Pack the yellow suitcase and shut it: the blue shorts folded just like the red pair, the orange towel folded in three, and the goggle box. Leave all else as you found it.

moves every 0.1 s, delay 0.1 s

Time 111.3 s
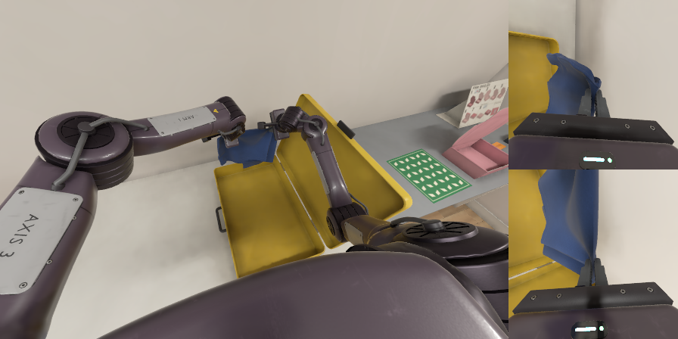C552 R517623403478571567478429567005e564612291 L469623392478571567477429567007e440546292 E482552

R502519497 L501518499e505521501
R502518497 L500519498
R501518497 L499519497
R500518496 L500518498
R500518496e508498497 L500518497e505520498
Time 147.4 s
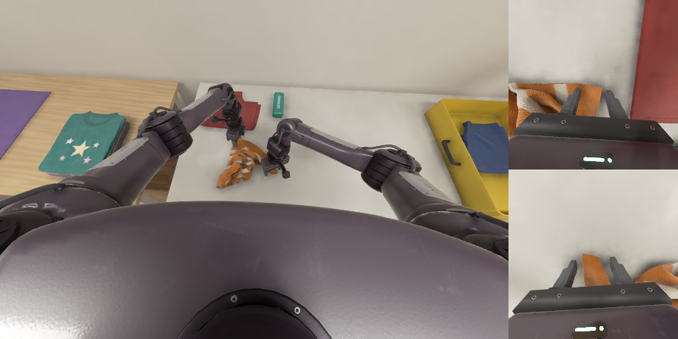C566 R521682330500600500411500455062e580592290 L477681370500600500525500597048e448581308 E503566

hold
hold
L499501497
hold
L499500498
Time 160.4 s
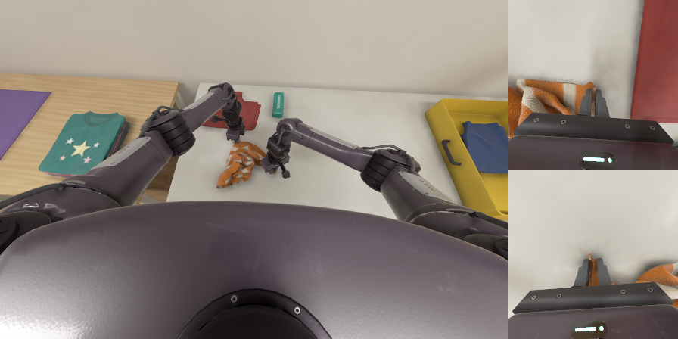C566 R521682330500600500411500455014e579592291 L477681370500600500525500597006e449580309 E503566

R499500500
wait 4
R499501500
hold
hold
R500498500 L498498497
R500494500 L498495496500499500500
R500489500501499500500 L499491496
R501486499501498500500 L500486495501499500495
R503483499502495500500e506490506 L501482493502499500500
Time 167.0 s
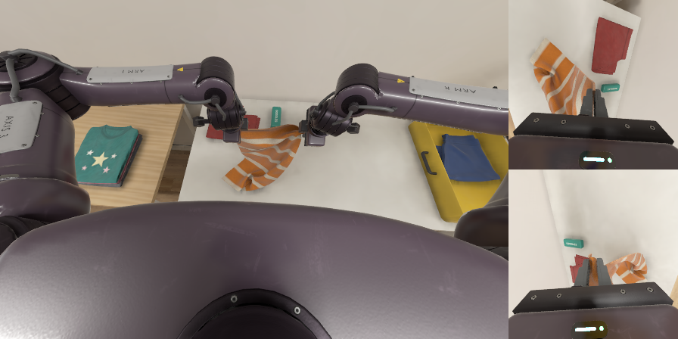C566 R545624342502588547495547412013e611546287 L483624345502588547505453588003e410550309 E503566

hold
hold
hold
hold
hold
B500497500
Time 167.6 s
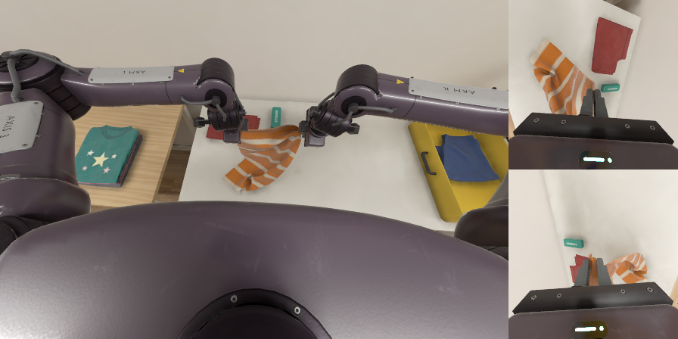C566 R545624342502588547495547412013e611546287 L484624345502588547505453588003e410550309 E503566

B499491500
B498483500
B497475500
B497467500
B496460499
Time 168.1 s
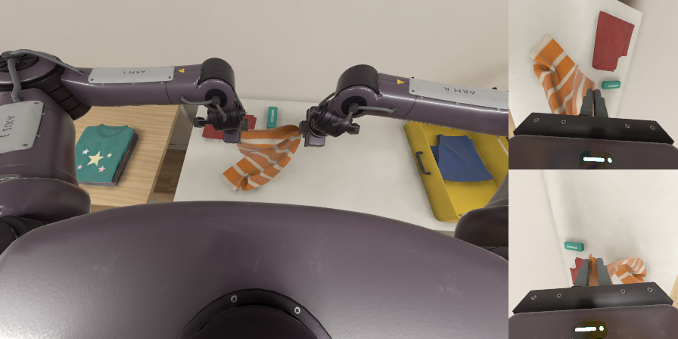C566 R545624342503588547495547412013e613546287 L484625345503588547504453588003e412550309 E503566

B495454499
B495450500
B495446500
B494444500
B494442499
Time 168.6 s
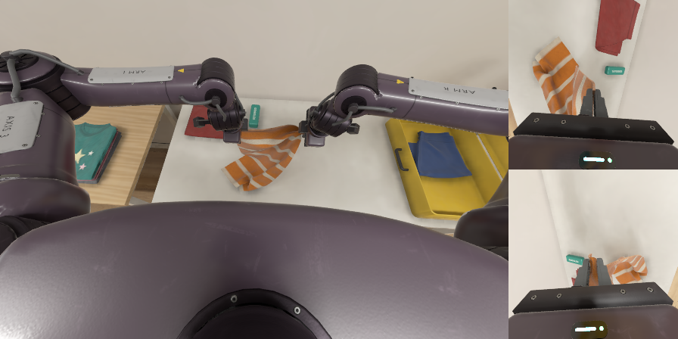C566 R545624342502588547495547412013e611546287 L484624345502588547504453588003e410550309 E503566

B494441499
B494441500
B494443500
B495446499
L498499499 B495449499
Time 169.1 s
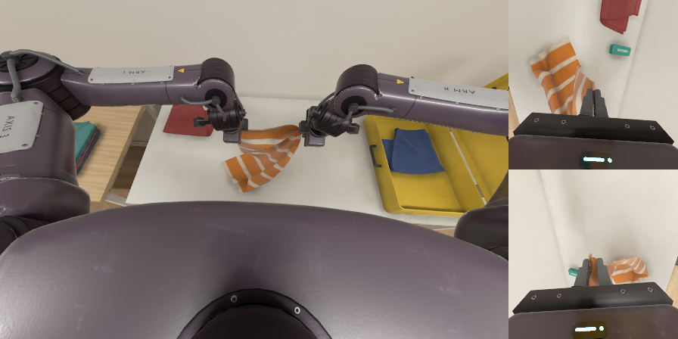C566 R544624342502588547495547412013e610546287 L483624345502588547505453588003e409550310 E503566

B495454500
B496460500
B497467500
B497474500
B498482500
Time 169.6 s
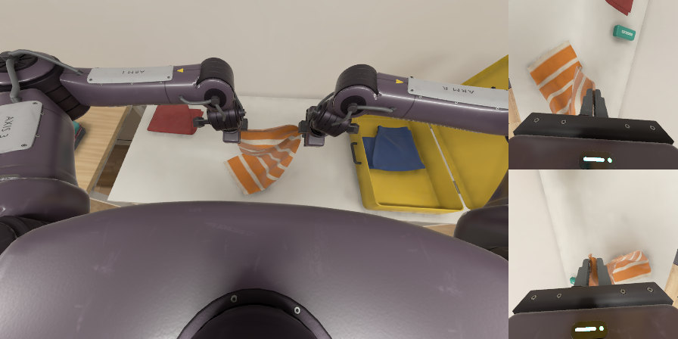C566 R544624342502588547495547412013e609546288 L483624346502588547505453588003e408550309 E503566

B499490500
hold
hold
hold
hold
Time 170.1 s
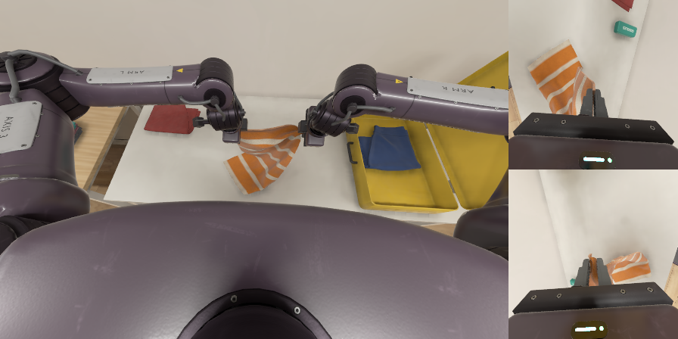C566 R544624342502588547495547412013e611546287 L483624345502588547504453588003e410550309 E503566

hold
hold
hold
R499499499
hold
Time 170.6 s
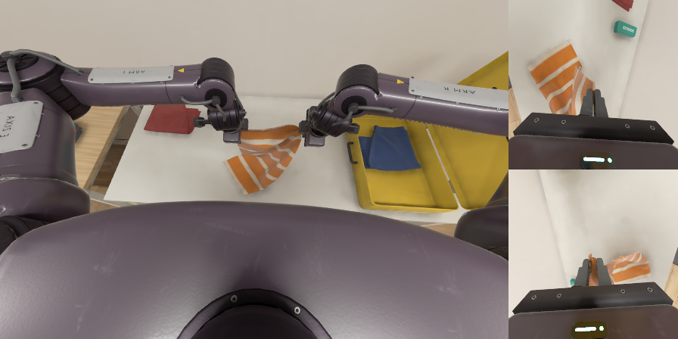C566 R545624342502588547495547412013e611546287 L483624345502588547505453588003e410550309 E503566

hold
hold
hold
hold
hold
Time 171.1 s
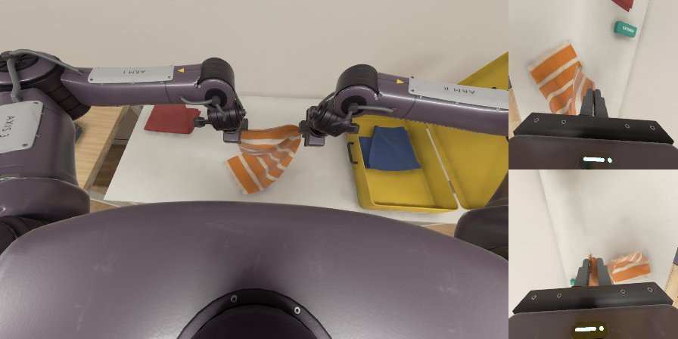C566 R545624342502588547495547412013e611546287 L483624345502588547505453588003e410550309 E503566

hold
hold
hold
hold
hold
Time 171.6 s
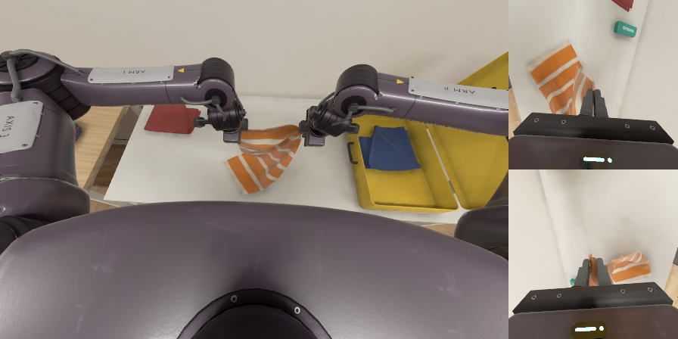C566 R545624342502588547495547412013e611546287 L483624345502588547505453588003e410550309 E503566

hold
R499497500501500500500 L499496500502500500500
R500494503503500500500 L499493503503500500500e500491501
R500491505505500500500 L500489505504500500500e502483502
R500489507506500500500 L500486506505500500500e503480500
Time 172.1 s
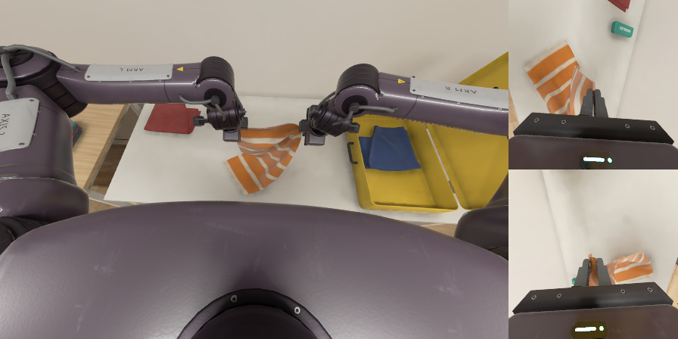C566 R545623344502586550495550414013e612545287 L483622347502587550505450586002e410547310 E503566

R501487509507500499500 L500482509507500499500e501478500
R501485511508500499500 L500479511508500499500e501478499
R500482513509500500500 L500477514509500499500e503476499
R500482514509500500500 L500476515510500500500e502478498
R501481515510500499500 L500475515510500500500e504479498
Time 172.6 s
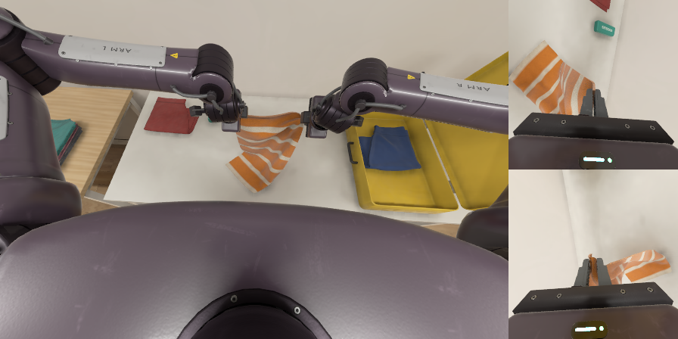C566 R545614351503578563496563422013e613544285 L484610355503578563504437578002e411533309 E503566

R501481516510500499500 L500476515510500499500e501484497
R501481515510501500500 L500476515511500499500e499489497
R501481515510501500500 L499477515510500500500e499494498
R501481515510500499500 L500477516510500500500e498495498
R501481516509500499500 L500477517509500499500
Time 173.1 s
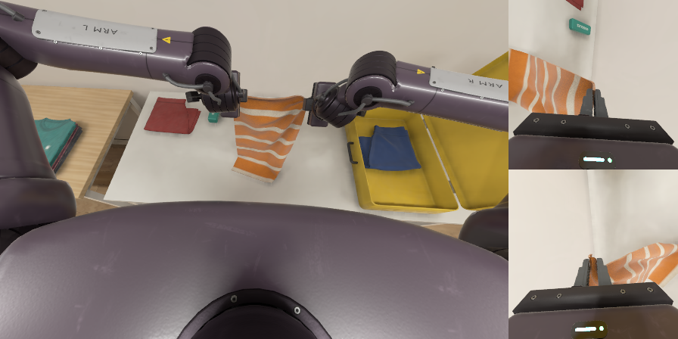C566 R546604361504565576497576436013e614542284 L484598364504565576504424565002e411527308 E503566

R500481517508500500500 L500477516509500499500
R500480517508500500500 L500477516509500499500
R501480517508500500500 L500477517508500500500
R501480517508500500500 L500477517508500500500
R501480517508500499500 L501477517508500499500
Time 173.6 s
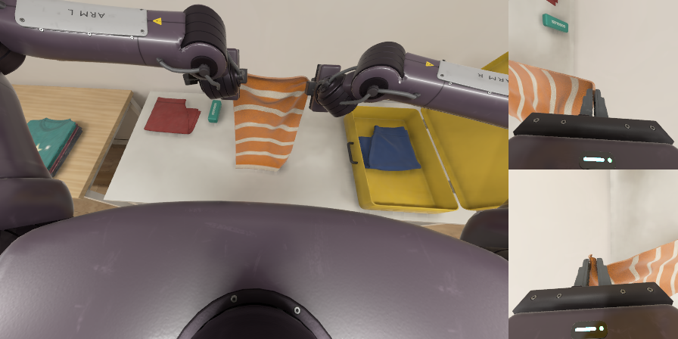C566 R547594371505552585497585448007e614541283 L484586374504552585503415552003e410525306 E503566

R501480517508500499500 L500478518508500499500
R500480517508499500500 L500478518509500500500
R500480517508500500500 L500479518509500500500
R501480517508500500500e498494502 L501480516508500499500
R500482516508500500500e497493503 L500481515507500499500
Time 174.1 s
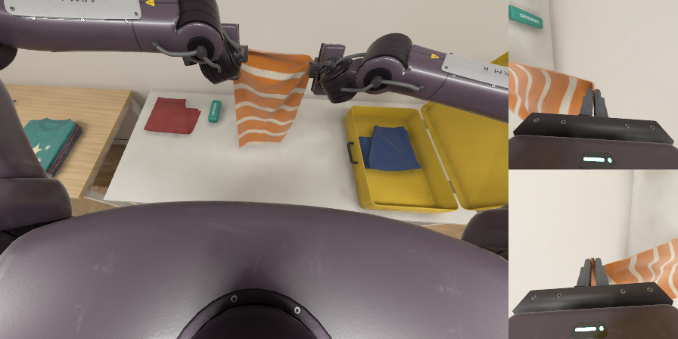C566 R548583382505539592498592461007e614539283 L485574385504539592502408539003e409523305 E503566

R500485513507500499500 L500483513506500500500
R499487510505500499500 L500486511505500500500
R499489508504500500500 L500490507504501499500
R499492505 L499493504503500499500
R500496501502499500500 L499496501502500500500
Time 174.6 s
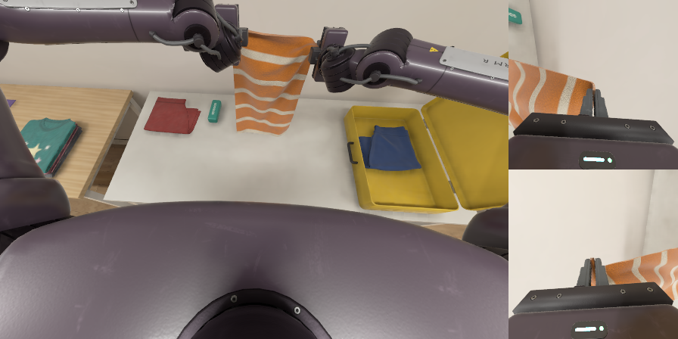C566 R548577388505532595498595469007e613538283 L485568391505531595501405531003e409522305 E503566

R500498499 L500498499
R500499498500500500500
hold
hold
hold
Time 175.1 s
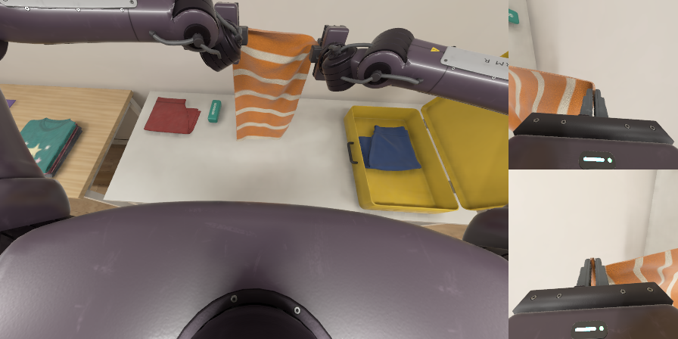C566 R548577388505531595498595469007e614538283 L485567391505531595502405531003e409522305 E503566

hold
L499499498
R498499498
hold
hold
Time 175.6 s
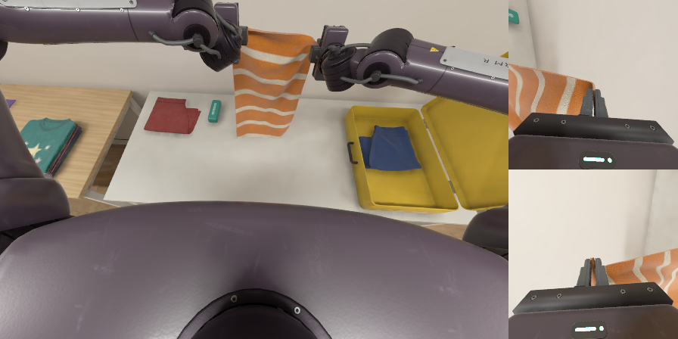C566 R548577388505531595498595469007e614538283 L485567391505531595502405531003e409522305 E503566

hold
L499499498
hold
E498490
E491466
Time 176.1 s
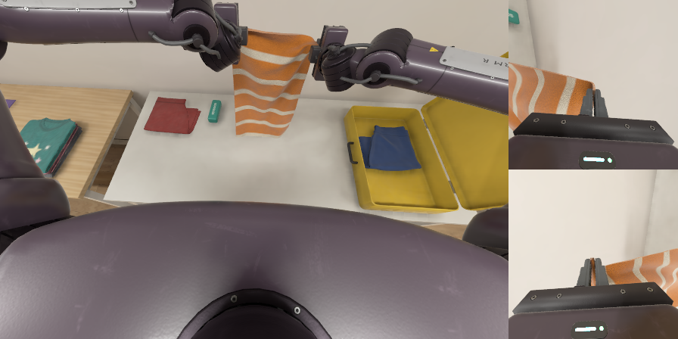C565 R547577388505531595498595469007e613538283 L484568391505531595502405531003e409522304 E503565

E484437
E479417
E480419
E486443
hold
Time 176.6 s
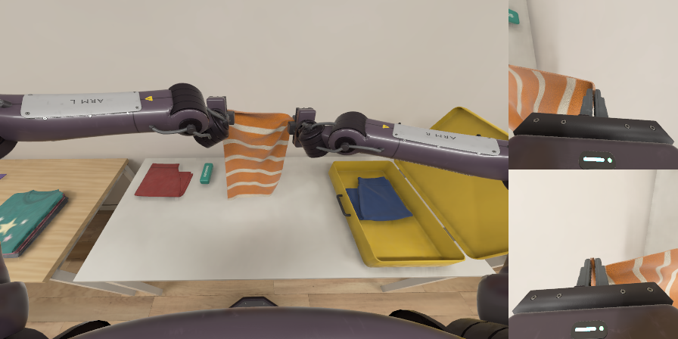C544 R533584386496531595501595469007e609544288 L470574383496531595499405531003e403528289 E498544

hold
hold
hold
hold
hold
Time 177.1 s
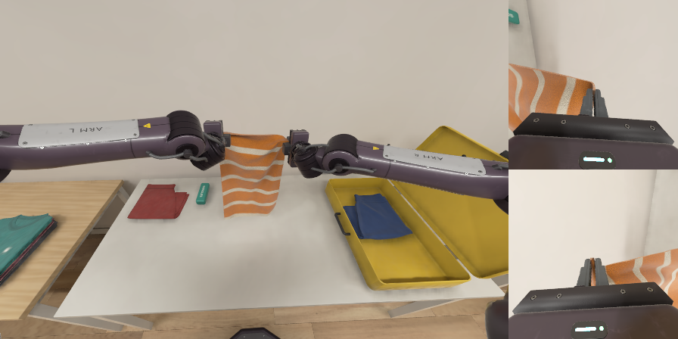C542 R532584385495531595501595469007e608545288 L468575382495531595499405531003e402529288 E497542

hold
hold
hold
hold
hold
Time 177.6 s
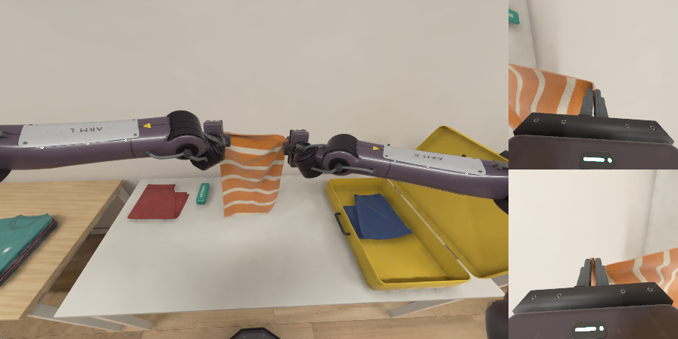C542 R532584385495531595501595469007e608545288 L468575382495531595499405531003e402529288 E497542

hold
hold
hold
hold
hold
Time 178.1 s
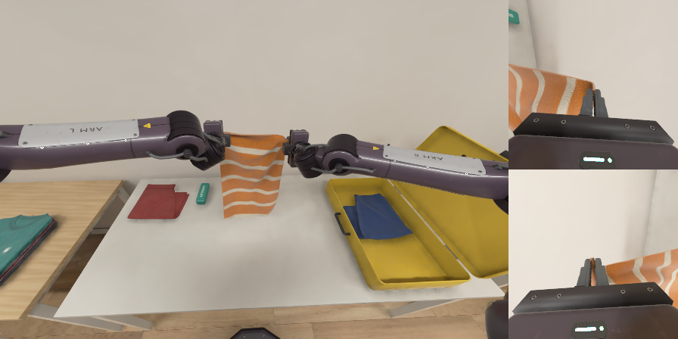C542 R532584385495531595501595469007e608545288 L468575382495531595499405531003e402529288 E497542

hold
hold
hold
hold
hold
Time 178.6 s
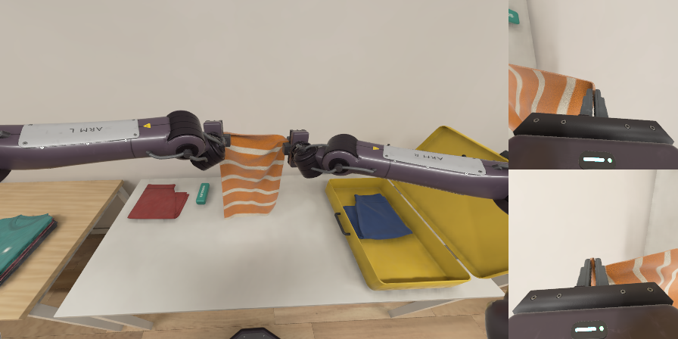C542 R531584385495531595501595469007e608545288 L468575382495531595499405531003e402529288 E497542

hold
hold
hold
hold
hold
hold
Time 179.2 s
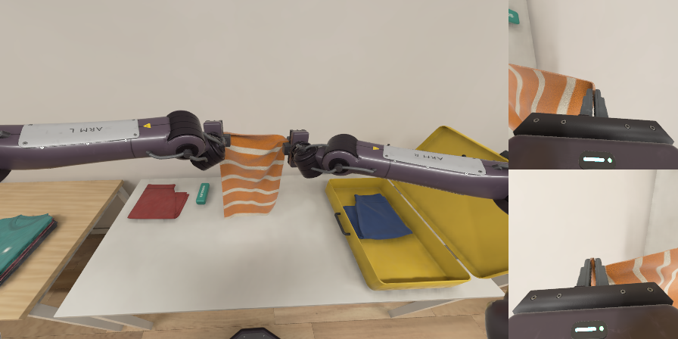C542 R531584385495531595501595469007e608545288 L468575382495531595499405531003e402529288 E497542

hold
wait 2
R499498499
R499498501 L499499501
R499499504 L499499504
R499499507 L499499506
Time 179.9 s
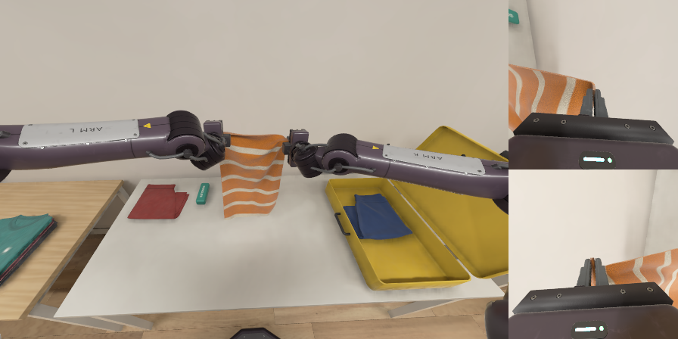C542 R531584386495531595501595469007e607545289 L468575383495531595499405531003e403529288 E497542

R499499508 L499499508
R499499509 L499499509
R499499511 L499499510
R499499513 L499498513
R499499514 L498499514
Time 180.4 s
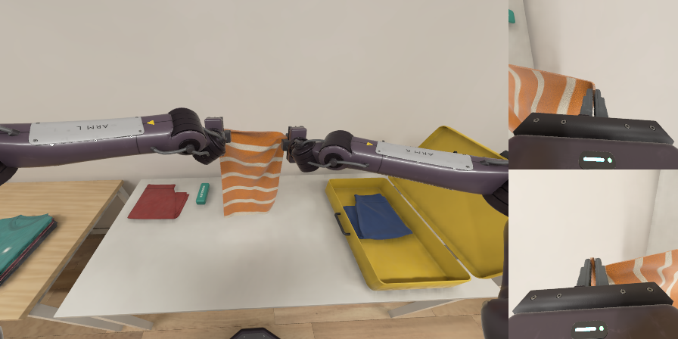C542 R531584393495531595501595469007e605545291 L468575389495531595499405531003e404529289 E497542

R499499516 L498499516
R499499518e488497510 L499499518
R498499519 L499498520
R498498521 L498498521
R498499523 L498499522e515501508
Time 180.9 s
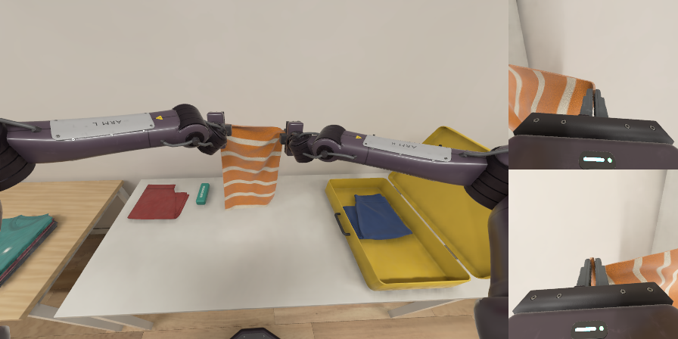C542 R531585403495531595501595469007e599545296 L467575400495531595499405531003e408531292 E497542

R499499525 L498499524
R499500529 L498499529
R498501532 L498502532
R498504529e474502515 L498504529
R498506523e476503513 L498506523
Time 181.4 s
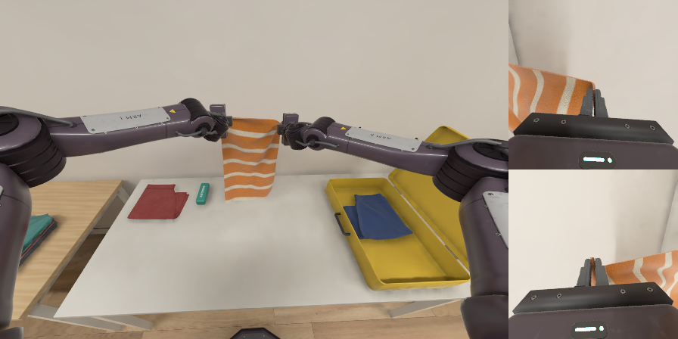C542 R530586420495531595501595469007e589546302 L466576417495531595499405531003e417533297 E497542

R499510509 L498511509
R500518494 L499518494
R501519484 L500519484
R501518479500500500500 L501518479500500500500e497504500
R501514475499500500500 L501514475499500500500
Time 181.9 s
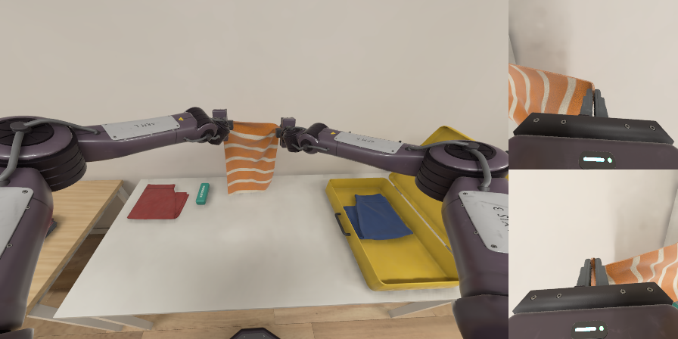C542 R530594421495531595502595469007e589549302 L466584417495531595499405531003e417536297 E497542

R501510473498500500500 L501510472498499500500
R501508471498500499500 L500508471498499500500
R501508470498500499500 L500508470498500500500
R501509470498500500500e509500494 L501509470498500499500e491500496
R501510471498500500500e508499495 L501510471498500500500e494499497
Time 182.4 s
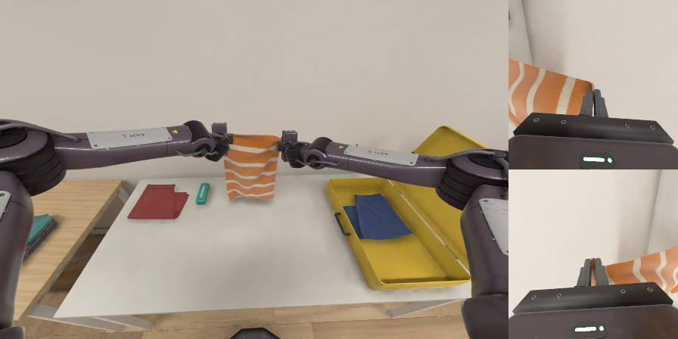C542 R531600406495535594502594465007e598550297 L467590402495534594498406534003e410536294 E497542

R501511473498500500500 L500510473498500500500
R501512474497500500500 L501511474498500500500
R501513475496500500500 L501514475496500500500
R501514476495500500500 L501515476495500500500
R500516476495500499500 L500517476495500500500
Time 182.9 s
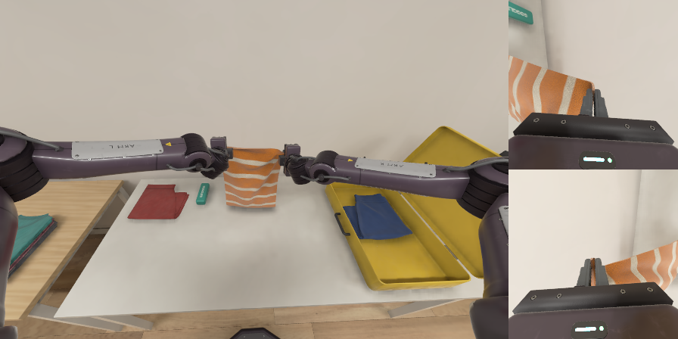C542 R531608392495540591502592460007e603552293 L468598388495540592498408540003e405538292 E497542

R500517477495500499500 L500517477495500500500e499505501
R501519478495500500500 L501518478494500500500e500506501
R502520479495501500500 L501520478494500500500e500508502
R501521479494500500500 L501521478495499499500e501508502
R500521479494500500500 L500521479495499499500
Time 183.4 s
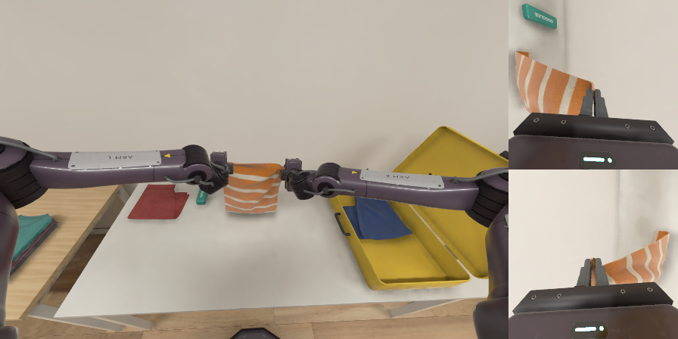C542 R532618380496549587502587451007e606555291 L469608377495549587498413549003e404542292 E497542

R500521478494500499500 L500522479494500500500
R501521479495500499500e499505500 L500521479494500500500
R501522479495500500500e500503501 L500522479494500500500
R501521480494500500500 L501522479495500500500
R501521479494500499500 L501521479494500500500
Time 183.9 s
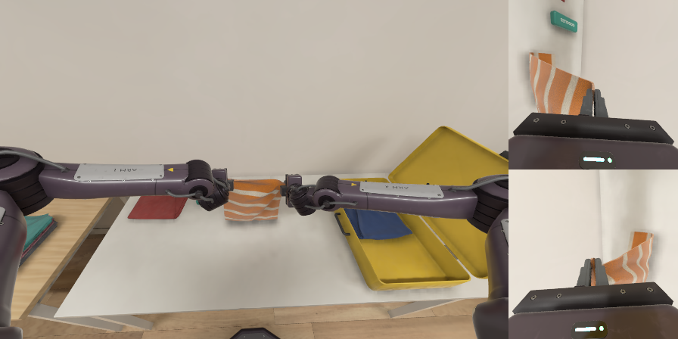C542 R533631369496558581503582442007e606557290 L469621366495558582497418558003e403547293 E497542

R500521479495500500500 L501520479494500499500
R500521478494500500500 L501520478494500499500e502506500
R500520478494500500500 L501520478494500500500
R501519478494500500500 L500520478493500500500
R501520478493500499500 L500520478493500500500
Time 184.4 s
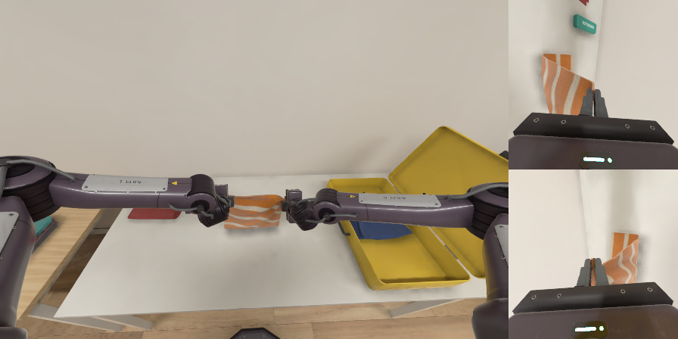C542 R533643358496566575503575434007e607562289 L470633354496567574496425566002e403552293 E497542

R500520479493500499500 L501520478493500500500
R500520479493500500500e497505502 L501520478493500500500
R501519478493500500500 L500520478493500500500
R501519478493500500500 L500519478493500499500
R501520478493500499500 L501519479494500499500e503507500
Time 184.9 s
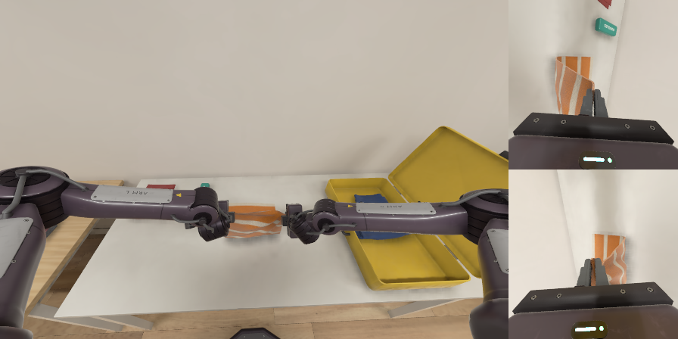C542 R534654346496576565504565424007e607565289 L470644343496576565496435576002e404557293 E497542

R501518480494500499500 L501518480494500500500e505506502
R501517481494500500500 L501517480494500500500
R501516482495500500500 L501516481494500500500
R501516483495500500500 L500515483495500500500
R500514484495500500500 L500514484495500500500
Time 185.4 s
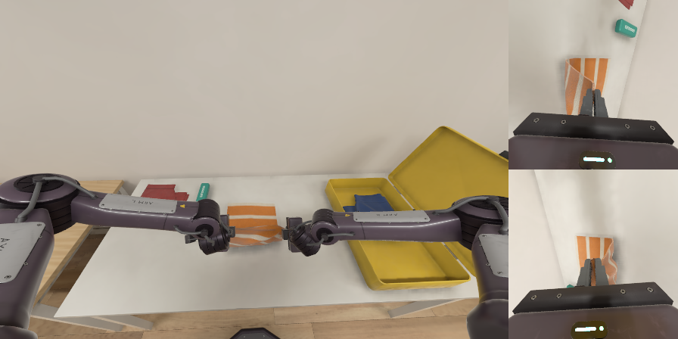C542 R534664336497582556505557418007e606569288 L471654333497582557496443582002e405562294 E497542

R500512485496500500500 L500513486495500499500
R500511487496500499500 L500511487496500499500
R500510489496500499500e495503504 L500510488497500500500
R500509489497500500500e496501503 L500509489497500500500
R500507491497500500500 L500507490497500500500
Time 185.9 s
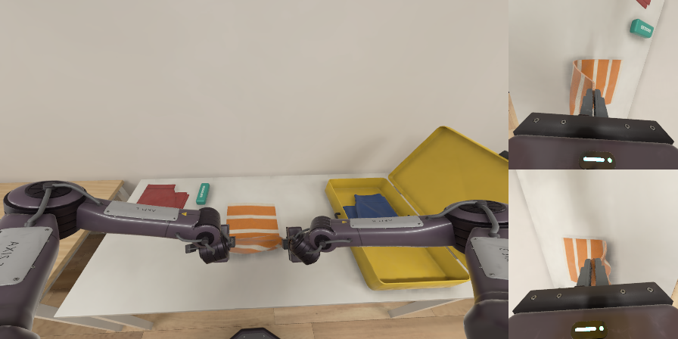C542 R535671329498587550505550414007e605571289 L471661326497586550495450586002e405565294 E497542

R500506491 L500506492497500500500
R500505493498500500500 L500505493
R500504494 L500504495499500500500
hold
L500500498
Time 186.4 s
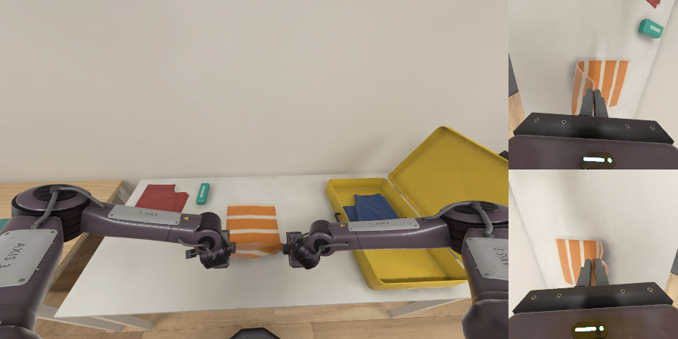C542 R535674326498588547505547412007e604572289 L471664323497588547495453588002e406567293 E497542

R500499499
hold
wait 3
R501499499
hold
hold
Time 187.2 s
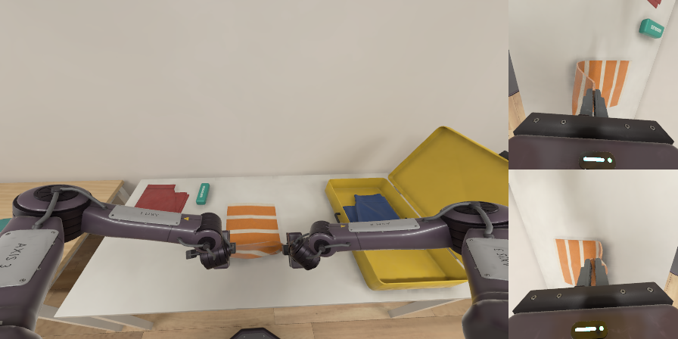C542 R535674326498588547505547412007e605572289 L472665323497588547496453588002e406567293 E497542

hold
L499499499
hold
E500508
E500530
E500555
E500569
E500560
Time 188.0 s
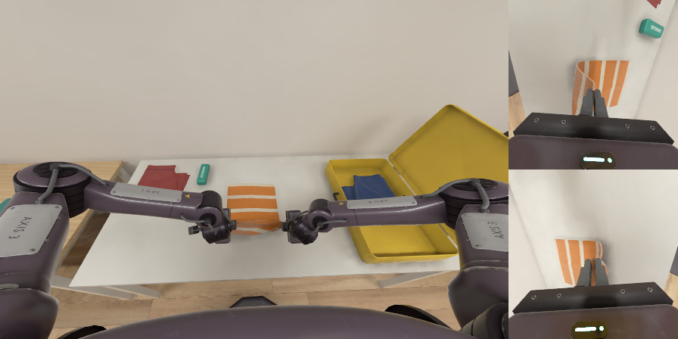C553 R535671329498588547505547412007e605569291 L471661325497588547496453588002e406563296 E497553

hold
hold
hold
hold
hold
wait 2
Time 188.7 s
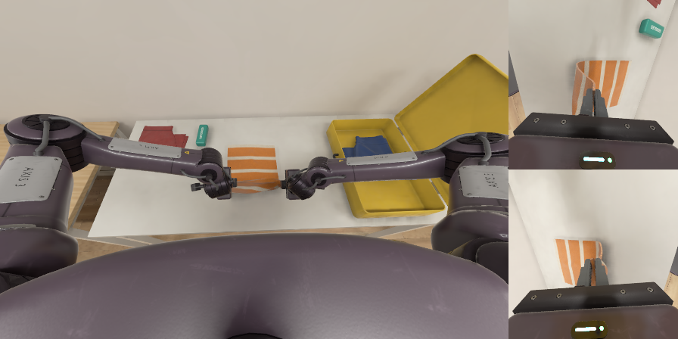C560 R535668331498588547505547412007e605566293 L471659327497588547496453588002e406561298 E497560

R499501499 L500501499
R499506499e498507501 L500506499e501504501
R500514499e499514501 L499514498e501511501
R500520499e499519501 L499520498e501518501
R500522499e498521501 L500522499e501521500
R500520499e499520501 L500520499e500519500
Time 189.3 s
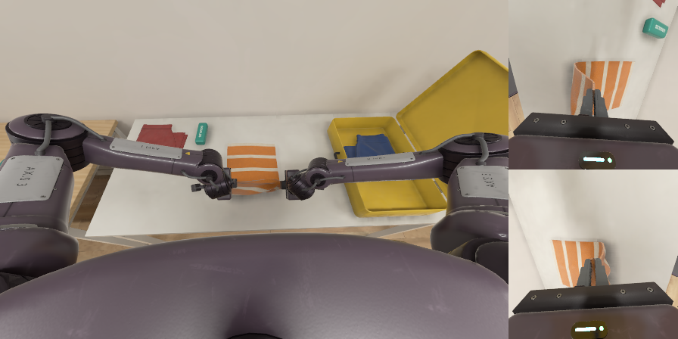C560 R535670331498588547505547412007e604568294 L471660327497588547496453588002e406562299 E497560

R500518499e499519501 L500518499e500518500
R500517499e499519501 L500517498e500518500
R500518499e499520501 L500518498e500519500
R499519499e499520501 L500519499e500519500
R500517499e499519501 L500517499e500518500
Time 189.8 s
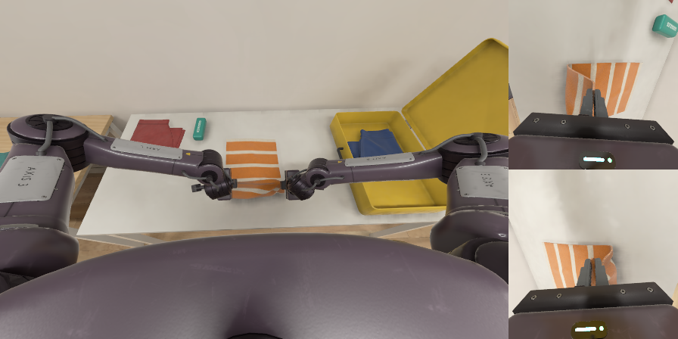C560 R535670331498588547505547412007e604568294 L471660327497588547496453588002e406562299 E497560

R500517499e499519501 L499517499e500518500
R500516499e500519501 L499516499e499518500
R500510499e500515500 L500510499e499514500
L500503499e500507500
hold
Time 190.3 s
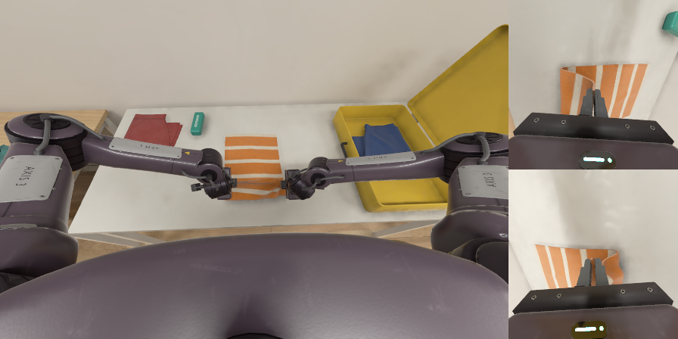C560 R535668331498588547505547412007e605566293 L472658327497588547496453588002e406560298 E497560

hold
hold
hold
R499500499
hold
hold
